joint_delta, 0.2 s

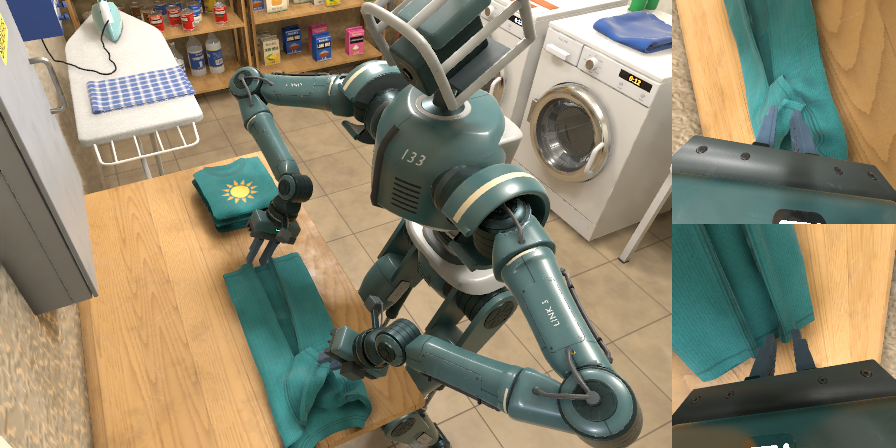R joints 84 47 -118 136 -149 77 17, 377 -163 45, 52 0 -85, 85 -7 52, 23. L joints 73 79 -106 139 -130 33 -55, 337 174 65, 37 -52 -77, -66 43 -61, 19. Torso joints 382. Base. Camera 548 682 928, -30 -67 -68, -91 41 0

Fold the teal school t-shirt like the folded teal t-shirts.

R525511523520578507487500 L521543506524559508447503 B500500500
